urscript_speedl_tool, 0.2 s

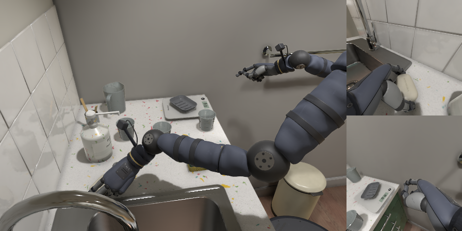R 316 501 979, -68 71 -21, -29 0 96, 0, tips 33 78 95, 29 110 121, 5 40 64, -10 38 59, -22 38 55. L -223 616 522, -54 79 29, 47 0 88, 80, tips 15 -1 124, 24 -96 126, 7 -97 125, -10 -40 63, -21 -40 56. Camera 638, 0 57 82, 100 1 0

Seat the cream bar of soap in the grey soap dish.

speedl(in_tool([0.000, 0.000, 0.000, 0.00, 0.00, 0.00]), a=5) # right
rq_move(255) # right
set_thumb([0.000, 0.000, 0.000]) # right
set_index([0.000, 0.000, 0.000]) # right
set_middle([0.000, 0.000, 0.000]) # right
set_ring([0.000, 0.000, 0.000]) # right
set_little([0.000, 0.000, 0.000]) # right
speedl(in_tool([0.053, 0.000, -0.067, 0.00, 0.00, 0.00]), a=5) # left
rq_move(83) # left
set_thumb([0.000, 0.000, 0.000]) # left
set_index([0.000, 0.000, 0.000]) # left
set_middle([0.000, 0.006, -0.001]) # left
set_ring([0.000, 0.000, -0.005]) # left
set_little([-0.001, -0.003, -0.006]) # left
